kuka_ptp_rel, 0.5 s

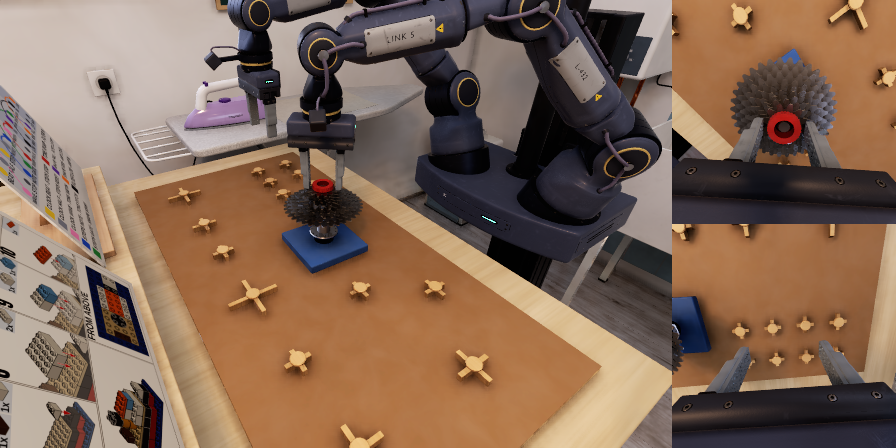R joints 7 34 7 66 -25 81 3, 556 -310 193, -1 -1 -100, 0 -100 1, 80. L joints -42 59 -24 52 3 80 76, 555 -62 159, 0 0 -100, 76 -65 0, 48. Torso joints 509. Base. Camera 879 460 482, -46 -68 -56, -83 56 0

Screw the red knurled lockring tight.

R: PTP_REL {A1 -0.07, A2 -0.05, A3 0.02, A4 -0.26, A5 0.02, A6 0.32, A7 -0.05}
L: PTP_REL {A1 -4.56, A2 1.97, A3 -12.24, A4 0.38, A5 10.93, A6 0.48, A7 50.94}
L: GRIP(7.7)
SET_torso({t1 -2.0})
